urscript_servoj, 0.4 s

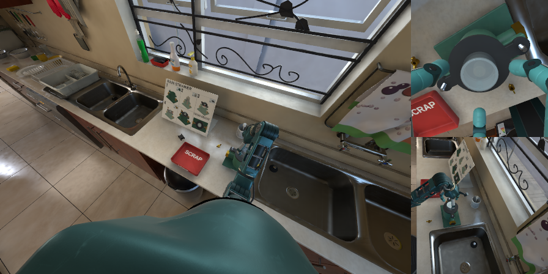R joints 7 27 105 21 -97 156, 544 -19 180, 0 0 -100, -90 -44 0, 82, tips 0 -50 152, 43 25 153, -43 25 152. Torso joints 812. Base. Camera 98 29 799, 55 24 -80, 40 -92 0
servoj([0.1228, 0.4744, 1.8405, 0.3599, -1.6901, 2.7252])
rq_move(113)
set_thumb([0.000, -0.050, 0.152])
set_index([0.043, 0.025, 0.153])
set_middle([-0.043, 0.025, 0.152])
set_torso([0.812])
set_base([0.000, 0.000, 0.0000])

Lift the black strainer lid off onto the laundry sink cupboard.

servoj([0.1214, 0.4526, 1.8184, 0.3556, -1.6514, 2.7092])
rq_move(123)
set_thumb([0.000, -0.046, 0.152])
set_index([0.040, 0.023, 0.153])
set_middle([-0.040, 0.023, 0.152])
set_base([0.000, 0.000, 0.0002])
